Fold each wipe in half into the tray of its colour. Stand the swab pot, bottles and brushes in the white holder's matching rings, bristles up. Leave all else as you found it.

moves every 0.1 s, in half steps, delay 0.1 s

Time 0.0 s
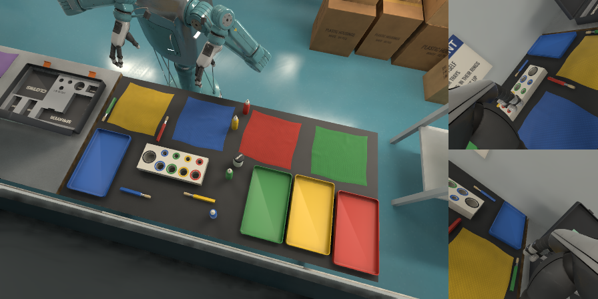C567 R408684435500600500448500414096t515488623i521606624m504606625e354656477 L490688414500600500552500586096t515512623i521394624m504394625e546696443

hold
R500502500
Re499498503 L500502500e499500504
Re499494504 Le501500508
R500500500e498490507 L500502500e500498513
Re496488508 Le500498517
Re497484510 Le499496520
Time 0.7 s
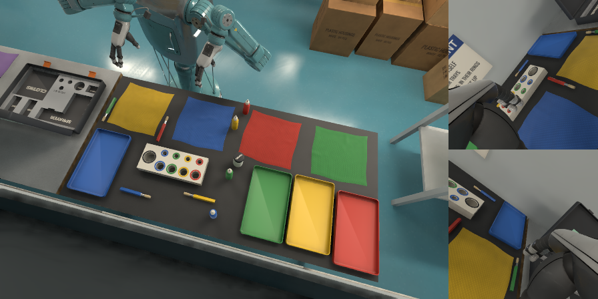C567 R409684435500600500448500414096t515488623i521606624m504606625e354655478 L490688414500600500552500586096t515512623i521394624m504394625e547696445

R500502500e498482511 Le500496523
Re498480511 Le499496526
Re498480513 Le500494528
Re498480513 Le500492528
Re500480511 Le500492528
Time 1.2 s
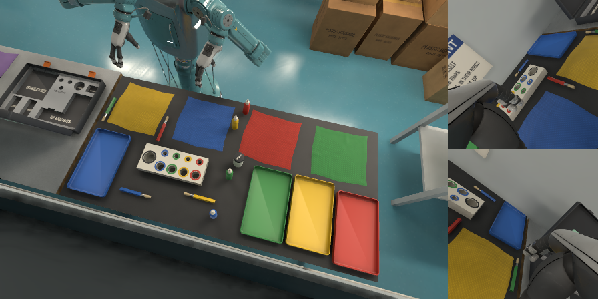C567 R408684434500600500448500414096t515488623i521606624m504606625e354650481 L490688414500600500552500586096t515512623i521394624m504394625e546694451

R500500500e500480511 L500500500e498492529
Re500480511 Le497490527
Re499482509 L500498500e498490524
R500500500e500488506 Le498492518
R500498500e501492504
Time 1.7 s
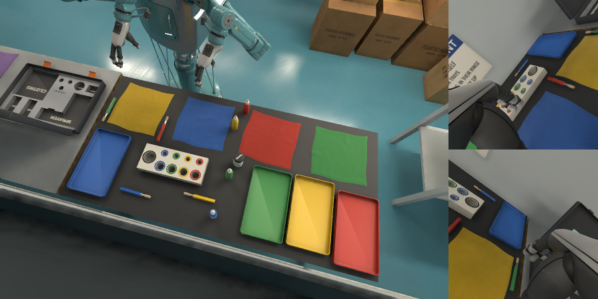C567 R409684435500600500448500414096t515488623i521606624m504606625e354644484 L490688414500600500552500586096t515512623i521394624m504394625e546692458

Re501496502 L500498500
hold
hold
hold
B500502500
B499509500
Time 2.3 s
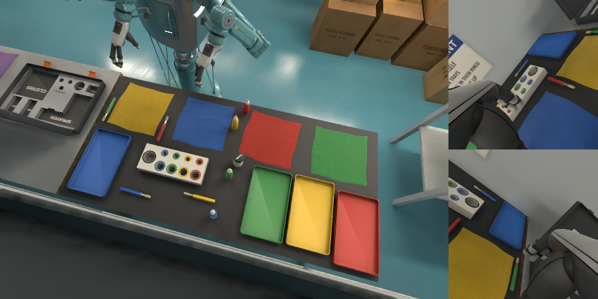C567 R408684435500600500448500414096t515488623i521606624m504606625e354643484 L490688414500600500552500586096t515512623i521394624m504394625e546691459

B497520500
B496531500
B495541500
B494550500
B493557499
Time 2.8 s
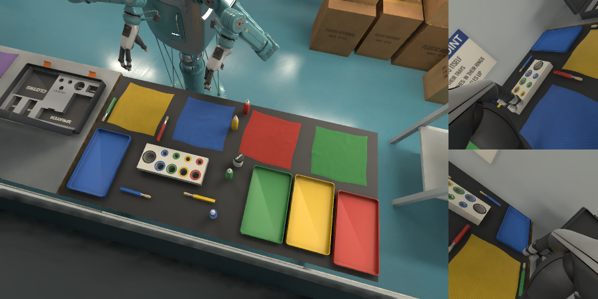C567 R420684429500600500448500414096t515488623i521606624m504606625e366643479 L501687409500600500552500586096t515512623i521394624m504394625e558691454

B493561499
B492563500
B492563500
B493561500
B493557500
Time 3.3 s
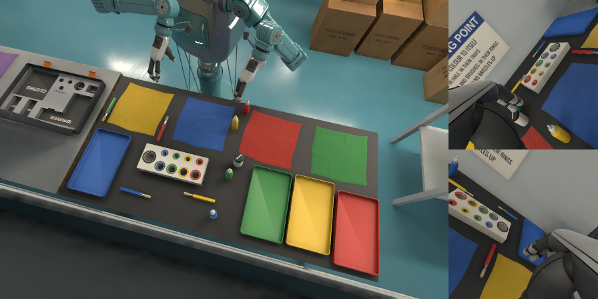C567 R454684414500600500448500414096t515488623i521606624m504606625e403643463 L536687393500600500552500586096t515512623i521394624m504394625e595691437

B494550500
B495542499
B496532499
B497521500
B499510500
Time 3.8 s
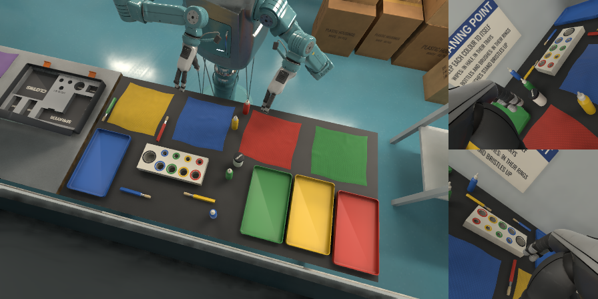C567 R476684404500600500448500415096t515488623i521606624m504606625e423643454 L558688383500600500552500585096t515512623i521394624m504394625e614691428

hold
hold
hold
hold
hold
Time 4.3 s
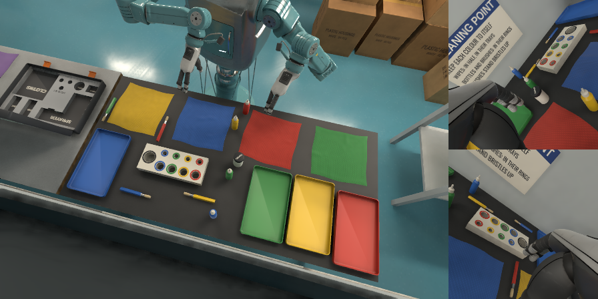C567 R477684404500600500448500415096t515488623i521606624m504606625e423643454 L558687383500600500552500585096t515512623i521394624m504394625e615691428

hold
hold
Re499472504
Re502440510
Re507420514
Re513416519
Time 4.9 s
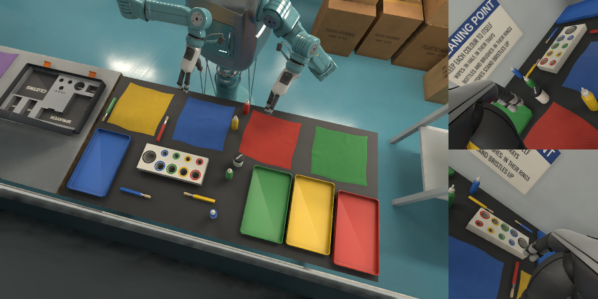C567 R477684404500600500448500415096t515488623i521606624m504606625e423637455 L558687383500600500552500585096t515512623i521394624m504394625e615691428

Re519414523
Re529412526
Re536418527
R500498500e542424527
Re549430529
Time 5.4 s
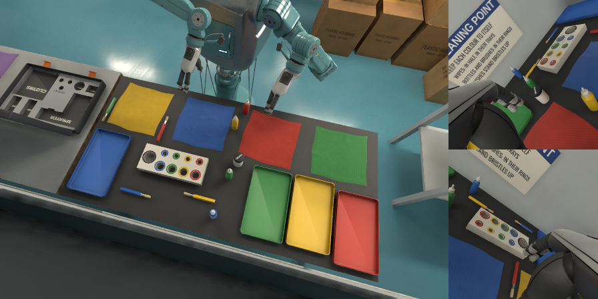C567 R477684404500600500448500415096t515488623i521606624m504606625e429615461 L558687383500600500552500585096t515512623i521394624m504394625e615691428

Re556434531
Re563440532
R500500500500498500500t500505501i500495501m500494500e555454527 L496500499500502500500t500495501i500505501m500506500
R503502501500494500500t500511501i500489501m500489500e531474516 L489504498500504500500t500489501i500511501m500511500e506488500
R503508503500488500500t500511501i500488501m500488500e509490507 L477508496500508500500t500489501i500512501m500512500e515478501
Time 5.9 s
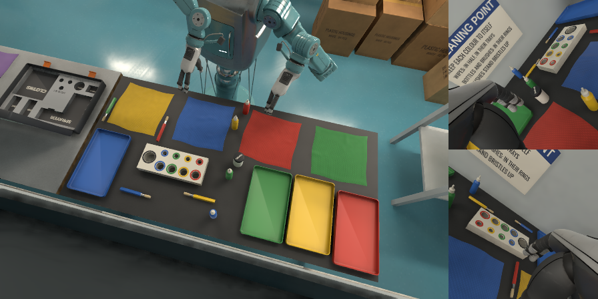C567 R477684404500600500448500414096t515489623i521604625m504605625e444599468 L558687383500600500552500585096t515511623i521396625m504395625e615691428

R503512503500480500500t500512500i500488500m500488500e494498502 L468512493500512500500t500487500i500512500m500512500e515474495
R507514502500476500500t500512500i500489500m500488500 L459514492500518500500t500488500i500511500m500512500e508476486
R508518504500470500500t500512500i500489500m500488500 L450516491500522500500t500488500i500511500m500512500
R508520505500468500500t500512500i500489500m500488500 L443518489501522502500t500488500i500511500m500512500
R508520505500466500500t500505500i500498500m500499500 L440520488499522503500t500490500i500505500m500502500
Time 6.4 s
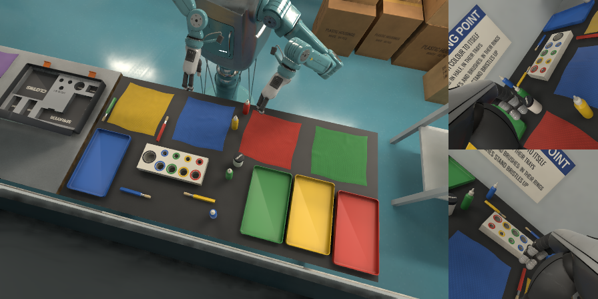C567 R479687404500600500465500406062t515508624i521585626m504585625e443598469 L549691381501600500563499578061t515492624i521415626m504415625e617684425

R510520503500466500500t501518498i500489499m500495499 L438520488499524503500t500501500i500501500m500501500e494468466
R510520505500466500500t500501500i500497500m500497500 L440518488498524501500t500499500i500502500m500503500e491468463
R508520505499468498500t500507499i500493499m500495499 L440518488500524500500t501489498i500510499m500506499e487464460
R508522505499468498500t499495500i500502500m500499500 L440518488501524502500t500499500i500502500m500502500e479472459
R508522504500466500500t500497500 L440520488501524502500t500492499i500505499m500504499e464504460
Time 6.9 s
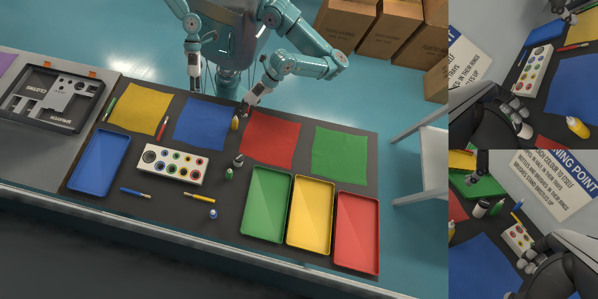C567 R482693406500600500498500400040t515521624i521574625m504577625e435602468 L532696377501600500579499561040t516480624i521426625m504423625e614673413

R510520503500466500500 L439520486499524503500t499504500i500496500m500500501
R510520505500466500500 L438518488499524503500t500503500
R508520505500466500500 L439518490498524501500
R508520504500466500500 L438518488500524500500m500499500
R510520503502468499500 L440520488500524500500
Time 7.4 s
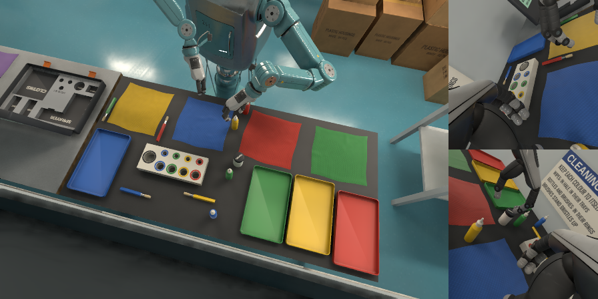C567 R484698407500600500526500404044t515517624i521576625m504577625e432606466 L518701375500600500590500544044t515482624i521423625m504423626e603681405

R510520505502468499500 L442520487500524500500
R510520505500466500500e504506494 L441518490499522503500
R508522505499466498500e514502493 L441518490499522503500
R508522505500466500500e534490494 L440520488498524501500
R510520505500466500500e562480494 L440518488500524500500
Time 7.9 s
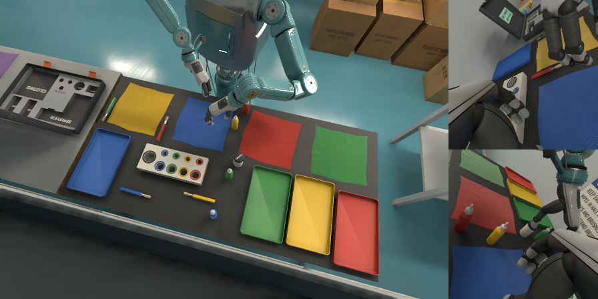C567 R486704408500600500554500416044t515517624i521576625m504577625e432608464 L502706372500600500597500524045t515483624i521423625m504423626e586688399

R511518502500468500500e576482493 L443520489500524500500
R510518503500468500500e560494491 L443520489498522501500
R508520505500466500500 L441520490498522501500
R508522505500466500500 L445526490500522500500
R508522505500468500500e506522483 L454536491501522502500
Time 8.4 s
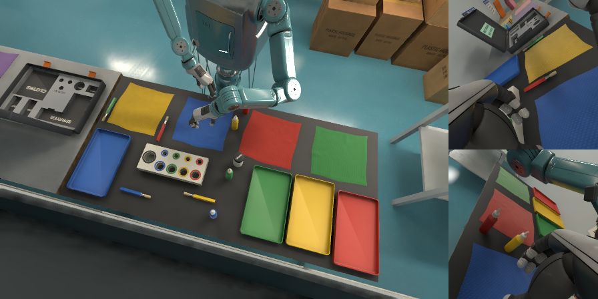C567 R489709409500600500577500437044t515517624i521576625m504577625e447606462 L486711368500600500600500503045t515483624i521423625m504423626e570690395

R508530505500468500500e492532479 L469546492501520502500
R508544504500468500500e484544474 L484556497498518501500
R505562502500470500500e479564465 L496562499498516501500
R503576501500476500500e470578464 L500564500500514500500
R500580500500482500500e469582469 L500560500500512500500
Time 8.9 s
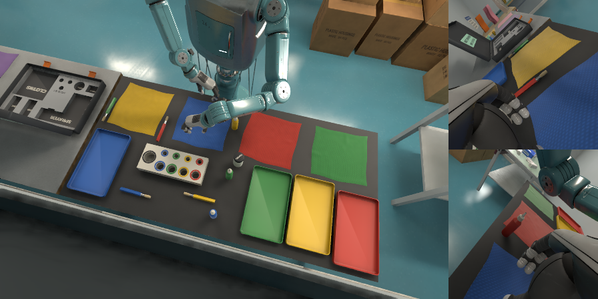C567 R491721410500600500593500464044t515517624i521576625m504577625e444620454 L479726367500600500599500483045t515483624i521423625m504423626e561694396

R500572500500486500500e476576475 L500550500500510500500
R500556500500488500500e481560483 L500538500500508500500e496506506
R500540500500492500500e486544490 L500528500500506500500e496506506
R500524500500496500500 L500518500
R500510500
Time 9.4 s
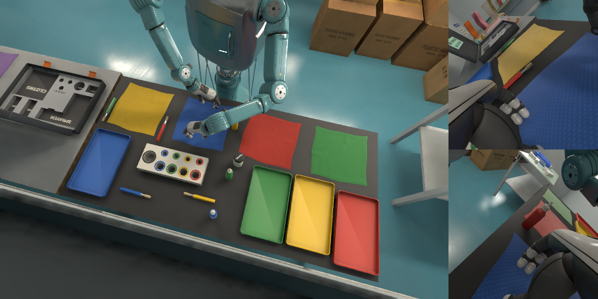C567 R491736410500600500597500474044t515517624i521576625m504577625e439633450 L479736367500600500597500476045t515483624i521423625m504423626e560696398

L500502500
R500500500
hold
R500498500
R499488503
R495476504
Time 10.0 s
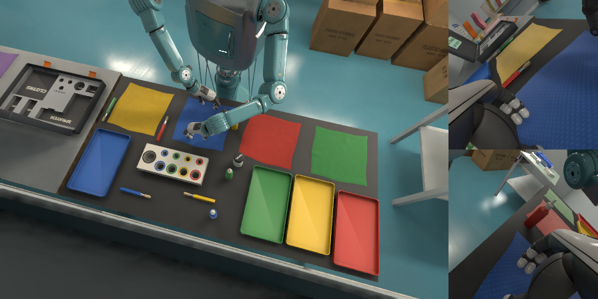C567 R491737410500600500597500475044t515517624i521576625m504577625e439634450 L479738367500600500597500476045t515483624i521423625m504423626e560696398

R492462507e481472511
R487448511e471462519
R476436515500498500500e469450526
R464432517e466444534
R451436522500496500500e463444539
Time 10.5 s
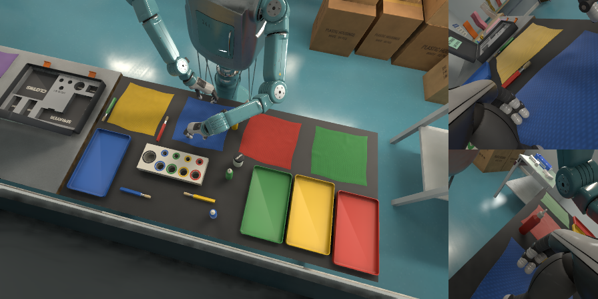C567 R487726413500600500597500475044t515517624i521576625m504577625e434625454 L479737367500600500597500476045t515483624i521423625m504423626e559696398

R443440525
R447450524502496499500
R457460518
R468470512
R476478509500498500500
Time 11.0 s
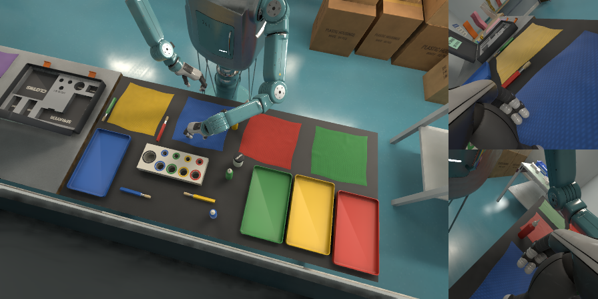C567 R475712418500600500598500478044t515517624i521576625m504577625e425613464 L479738367500600500597500476045t515483624i521423625m504423626e560696398

R488490507
hold
R500500500
hold
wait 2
R504500499502502499500
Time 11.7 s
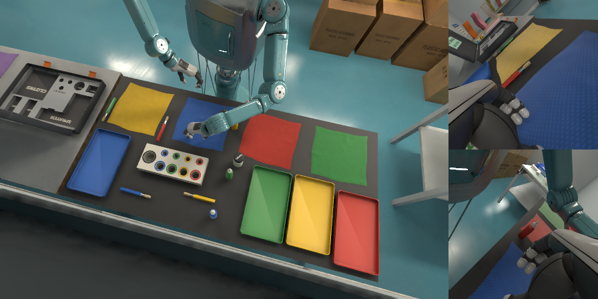C567 R472709420500600500598500479044t515517624i521576625m504577625e423611466 L479738367500600500597500476045t515483624i521423625m504423626e559696398

R508498499505506496500
R515496499505510492500
R519496499508516486500e497504499
R525494499512520485500e497508497
R531490497515522482500e495508498
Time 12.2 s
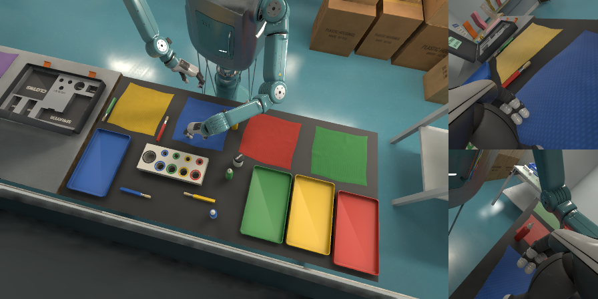C567 R475708420507600505595494470044t515517624i521576625m504577625e423612466 L479738367500600500597500476045t515483624i521423625m504423626e560696398

R535488496517526477500e492512496
R538486493520530473500
R542482491526534471500
R542478487529538468500e485522495
R541476485532542465500e487522494
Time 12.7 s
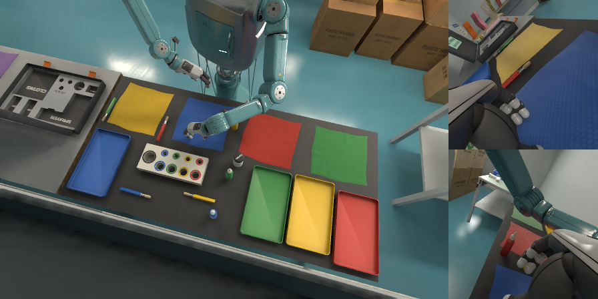C567 R485704419529594517583484447044t515517624i521576625m504577625e421615465 L479738367500600500597500476045t515483624i521423625m504423626e560696398

R542472480535544462500e487524494
R540468475538546458500e485526495
R533466469542548457500e482530496
R529466464547548453500e483530495
R524466459551550452500e483532495
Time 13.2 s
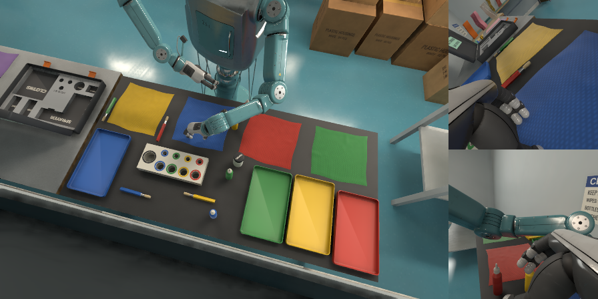C567 R497695413567569525548485414044t515517624i521576625m504577625e418621463 L479738367500600500597500476045t515483624i521423625m504423626e560696398

R516466456554552448500e482536496
R506472453559552446500e479540495
R496478448562552443500e480538499
R488484443564552442500e484540497
R479490444567552439500e485536499
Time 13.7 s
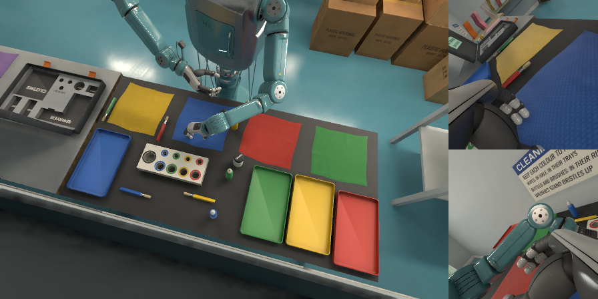C567 R501686401598519509505523403045t515517624i521576625m504577625e414630462 L479738367500600500597500476045t515483624i521423625m504423626e559696398

R472500446569552439500e487540498
R464514449571552438500e485538501
R460524455572552435500e489540500
R458536462573550433500e488540502
R457546469575550432500e487538505
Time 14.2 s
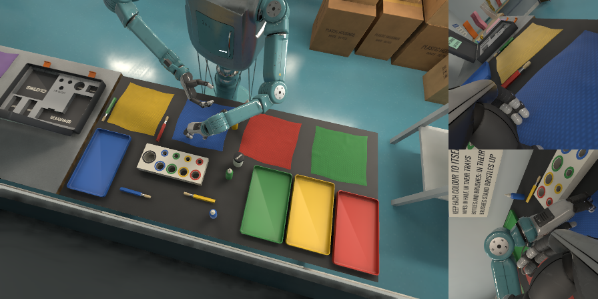C567 R493685385587473459495579438045t515517624i521576625m504577625e410641462 L479738367500600500597500476045t515483624i521423625m504423626e560696398

R458556479575550432500e491538503
R462564490575548432500e489538506
R468568499575548430500e491538505
R475570507573546431500e492538507
R480566514569546432500e494536507
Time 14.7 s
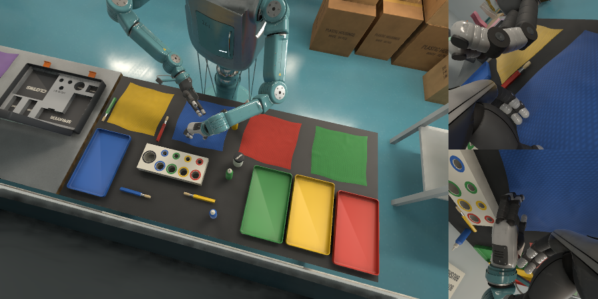C567 R481700378539479410538592495045t515517624i521576625m504577625e407652463 L479738367500600500597500476045t515483624i521423625m504423626e560696398

R482554515566550435500e495536508
R483542511561552439500e495536508
R481528505554556444500e496534508
R476518504551558452500e497534510
R474510511549556459500e497532510
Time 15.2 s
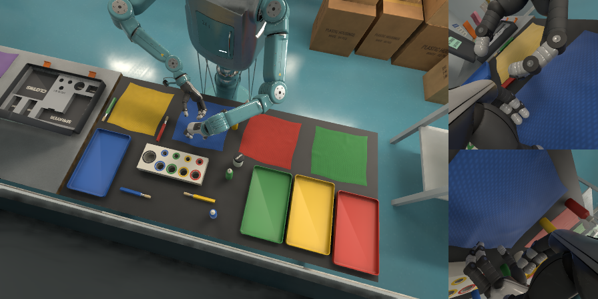C567 R474716381490530405588548506045t515517624i521576625m504577625e406663466 L479738367500600500597500476045t515483624i521423625m504423626e560696398

R476510522550552462500e497532510
R484510531552546466500e497530510
R491508539552538468500e500528511
R498504548551530471500e500526511
R502500552549524471500e498524511
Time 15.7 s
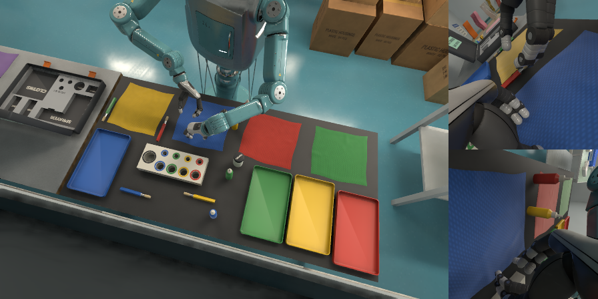C567 R468719389473571435596522484045t515517624i521576625m504577625e405670468 L479738367500600500597500476045t515483624i521423625m504423626e560696398

R507498555548518474500e500524511
R509492554544514475500e499520509
R510488552539510477500e499518509
R511484547536506481500e499516509
R509482543530502483500e500514506
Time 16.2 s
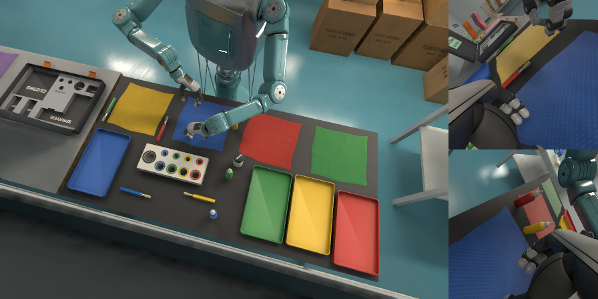C567 R471719406486596477596508474045t515517624i521576625m504577625e404676471 L479738367500600500597500476045t515483624i521423625m504423626e560696398

R507482538526500484500e500512506
R505484532523500487500e500510506
R505486526517500489500e501508504
R505490519512500491500e501508502
R502492512509500495500
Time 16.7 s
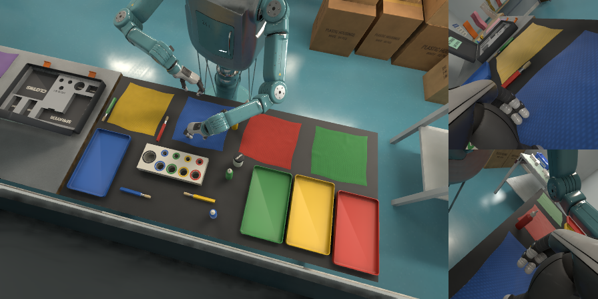C567 R473715415498600497597501475045t515517624i521576625m504577625e404679473 L479738367500600500597500476045t515483624i521423625m504423626e560696398

hold
R501498502
hold
hold
hold
R511512496 L500502500
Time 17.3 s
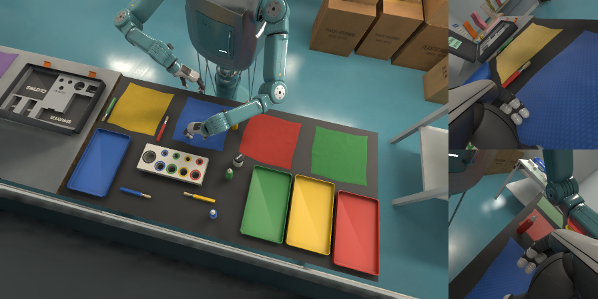C567 R473714417500600500597500475045t515517624i521576625m504577625e404679473 L479738367500600500597500476045t515483624i521423625m504423626e560696398

R526528490 L500506500
R543544484500498500500 L500510500
R554554480 L501514502
R554556480 L501514502
R550554484 L500512500
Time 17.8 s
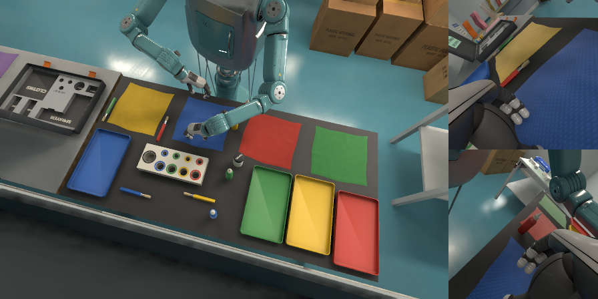C567 R481722414500600500597500476045t515517624i521576625m504577625e411683469 L479739367500600500597500476045t515483624i521423625m504423626e559697398

R538552488 L500510500
R528550490 L500510500
R515548495 L500508500
R506544498 L498506501
R502536499 L498506501
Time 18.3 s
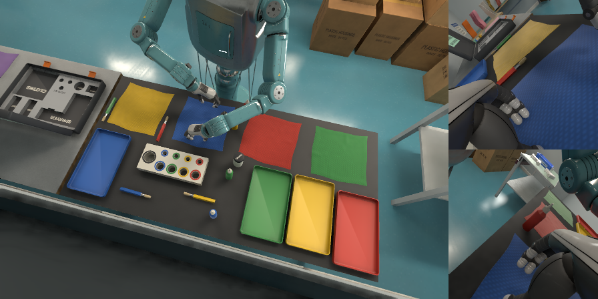C567 R491736411500600500597500476045t515517624i521576625m504577625e419689467 L479742367500600500597500476045t515483624i521423625m504423626e559698399

R500532500 L500506500
R500524500
R500518500 L502504499
hold
hold
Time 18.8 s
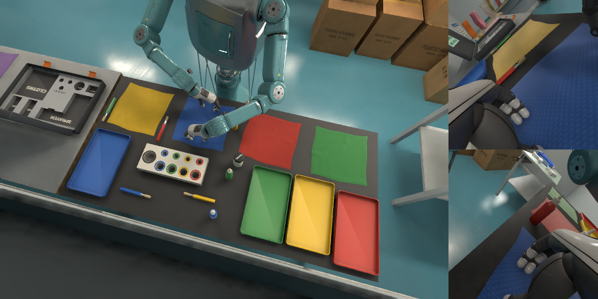C567 R491743411500600500597500476045t515517624i521576625m504577625e421693468 L479743367500600500597500475045t515483624i521423625m504423625e559698399

Rt500502500i500499500m500498500 Lt500498500i500502500m500502500
Rt500506500i500497500m500499500 Lt500490499i500506499m500503499
Rt501517497i500490498m500495499 Lt501480496i500512498m500507498
Rt502527494i499483497m500492499 Lt502474494i499516497m500510498
Rt502530491i499481495m500490498 Lm500509499
Rt501519494i500487497m500491498 Lt499514503i500493502m500498502
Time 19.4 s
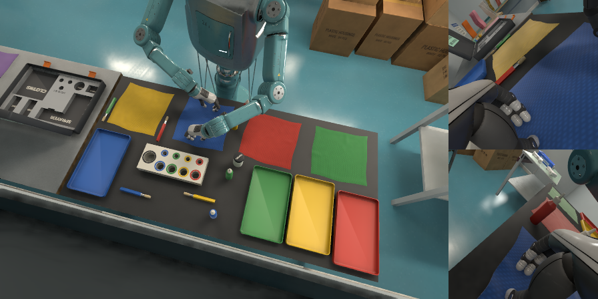C567 R491743410500600500597500476016t517536621i520563623m504571624e421693468 L479743367500600500597500475012t517461620i520437623m504430624e559698399

Rt498480505i501513503m500504502 Lt498521505
Lm500494502
Rm500506502 Li501493501m500494502
Ri500507501m500505501
R500500500t500495501i500505501 L500500500i501495501
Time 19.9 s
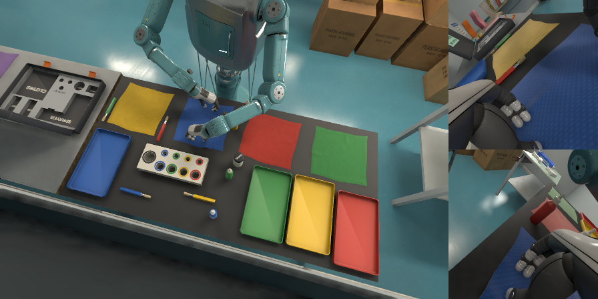C567 R491743411500600500597500476031t515524624i521570625m504571625e421693468 L479743367500600500597500476034t515478624i521430625m504429625e559698399

Rt500496501m500503501 Lm500495501
Ri500504501 Li500497500
Rt500497500 Li500498500m499496501
Ri500501500
Rt501498500
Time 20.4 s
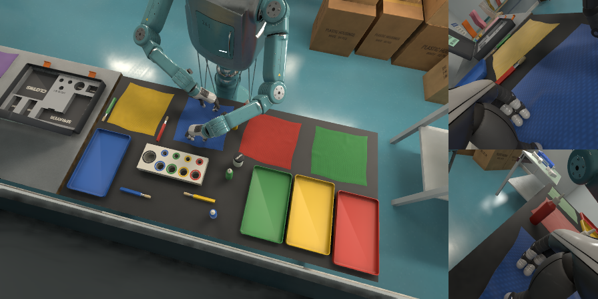C567 R491743411500600500597500476039t515520624i521574626m504574626e421693468 L479743367500600500597500476039t515479624i522425625m504426626e559698399

Rt501501500 Li500501500
R500504500t500502500i500499500 L497504499i500502500
R500506500i500498500m500499500 L498506501t500499500m500500501
Rt500505500i500494500m500495500 Lt500496500i500506500m500505500
L500506500500500500500m500505500
Rt500506500i500493500m500494500 Lt500496500i500506500m500506500
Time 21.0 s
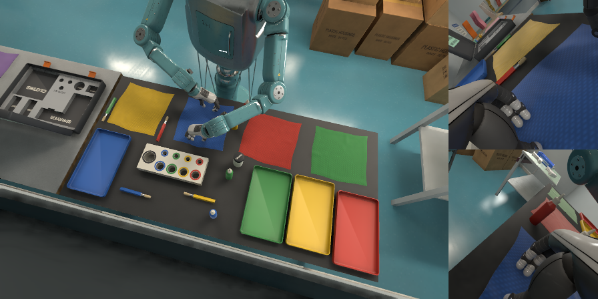C567 R491743411500600500597500476038t515519625i521573626m504571626e421693468 L479743367500600500597500475034t515477624i521428626m504429626e559698399

Rt500502500i500493500m500494500 Lt500496501i500507500m500506500
Ri500492500m500494500 Lt500496500m500506499
Ri500497499m500494500 Lt500495500i500503499m500506499
Rm500494500 Lt500494500m500506500
Rm500494500
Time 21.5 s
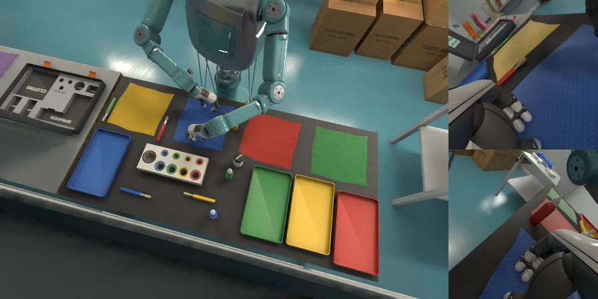C567 R491743410501600500597499476030t515521625i521569626m504562626e421693468 L479743367499600500597501475024t515473625i522431626m504438625e559698399

Rm500494500 Lt500494500m500505500
Rm500494500 Lt500493499m500505500
Rt501507499i500497500m500497499 Lt500495499m500505500
Rt502524494i499486496m500492496 Lt500498499m500505500
Rt504537486i499477491m501487493 Lm500506500
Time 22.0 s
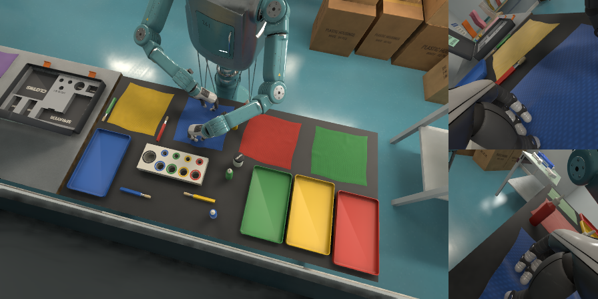C567 R491743411500600499597500476022t515525624i521566625m504557626e421693468 L479743367500600500597500476016t515470625i522432625m504445626e559698399

Rt504538482i499475489m501486493 Lm500506500
Rt503526487m501489495 Lm500506499
Lt501485496i499507498m501504497
Rt503526486i499482492m499488494 L502506499500500500500t503470489i499517495m501508495
Rt503527485i499481491m498487494 L500506500t505459479i499525490m501510493
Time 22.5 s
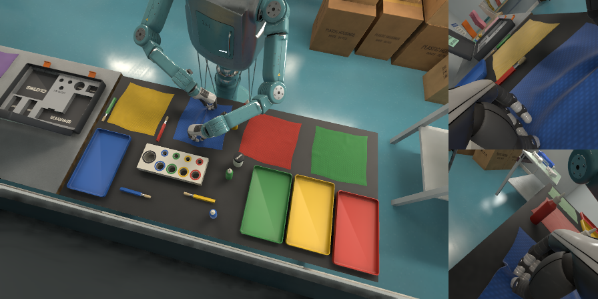C567 R491744410500600500597500476000t517541621i521556622m507552624e421693468 L479743367500600500597500475005t515465624i521436624m504453624e559698399

Rt503528485i498479491m500486494 Lt504469482m501510494
Rt503527485 Lt503474485i499518492
Rt503528485i498479490m502488495 Lt502481489m500504498
Rt504529484i499477489m503488494 Lt502481489i497519492m500503500
Lt502481488i496520491m500503499
